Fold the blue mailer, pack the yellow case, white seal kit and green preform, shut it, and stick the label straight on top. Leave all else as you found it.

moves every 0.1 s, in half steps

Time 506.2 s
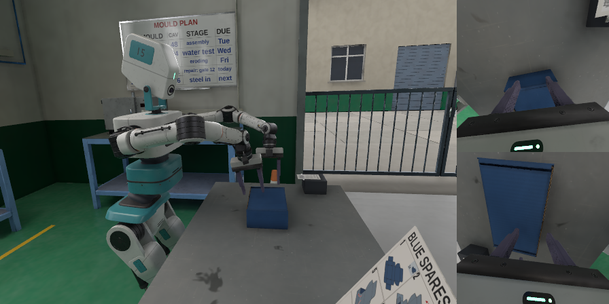C514 R525612523521596518404518520074e470530450 L547614550498596472598496480070e500535624

R527448463509544501500 L539478560489506459500e465488592
R537470455512550501500 L546500560486508452500e458500595
R537478455512550501500 L547506556486508449500e454510590
R537476452512552501500 L544506553486508449500
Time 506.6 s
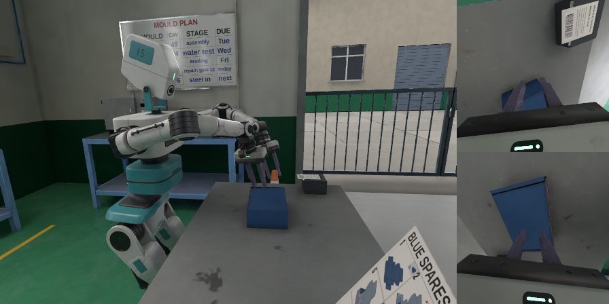C514 R532604514527595517417514553036e466526446 L557611562529588462589461477036e491534644

R536476454510552499500 L544506553485508451500
R534480453510550499500 L544508556485506451500
R536478454510550499500e490484493 L542504555486506449500
R534478453510550499500 L541502554486508449500
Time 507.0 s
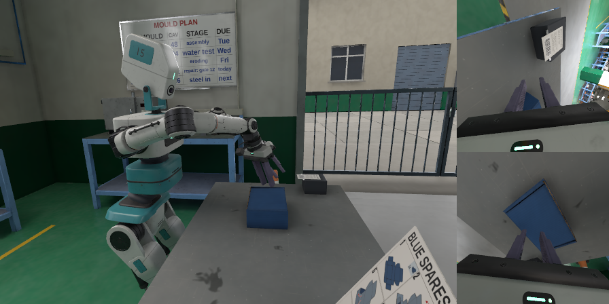C514 R540599504533594513443508582036e464524443 L566613574556567452567429479037e480542659

R533480455510548499500 L539500550485508451500
R527484463509540501500 L531502543488506461500
R522486471507532500500 L524502536492506468500
R518488476506528499500 L521498529493504471500
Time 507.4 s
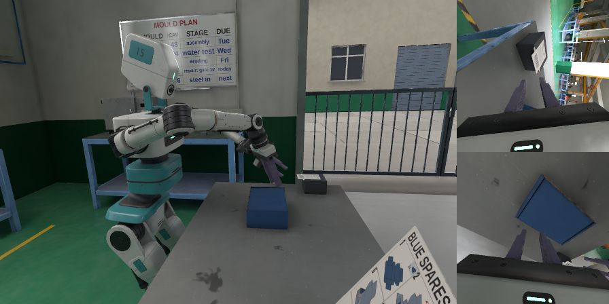C514 R546595495536593509471502596036e463522443 L573613583570543443542411483037e472555666

R515490478503524499500 L520500531493504471500
R509496487 L523500537491504470500
R502500497500502500500 L524500540491504467500
L521502536491504470500
